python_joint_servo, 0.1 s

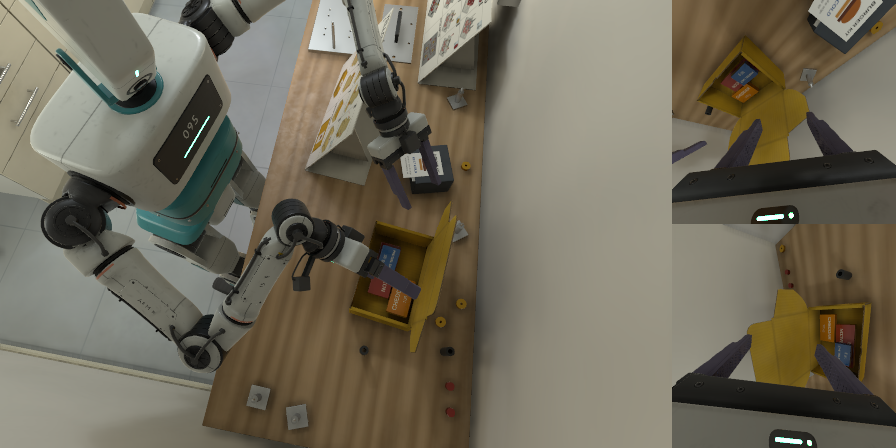R joints 62 22 -50 109 28 -100 -24, 597 -104 1067, 72 2 -70, -68 20 -70, 118. L joints 115 42 -119 105 78 -41 44, 594 125 1029, 56 -31 -77, 47 88 -1, 83. Torso joints 388. Base. Camera 573 -269 1815, -16 30 -94, 93 37 -4
right.servo_j([1.085, 0.391, -0.871, 1.904, 0.491, -1.750, -0.423])
right.gripper.move(0.118)
left.servo_j([2.002, 0.735, -2.079, 1.839, 1.358, -0.716, 0.761])
left.gripper.move(0.083)
torso.move(0.388)
base.move(0.000, 0.000, 0.000)

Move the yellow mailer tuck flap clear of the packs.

right.servo_j([1.118, 0.398, -0.953, 1.907, 0.445, -1.674, -0.546])
left.servo_j([2.002, 0.735, -2.078, 1.840, 1.354, -0.719, 0.766])
